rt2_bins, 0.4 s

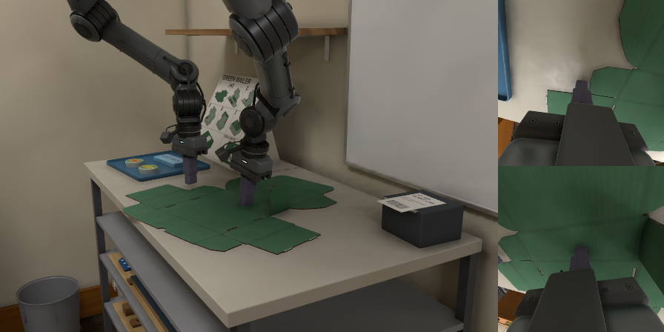R 391 -20 15, -3 21 -98, 13 -97 -21, 0. L 366 195 25, 0 0 -100, 14 -99 0, 0. Base. Camera -342 -995 422, 59 77 -25, 79 -61 -1

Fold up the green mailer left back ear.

0 128 128 128 128 128 128 255 129 124 119 128 128 128 255 128 128 128
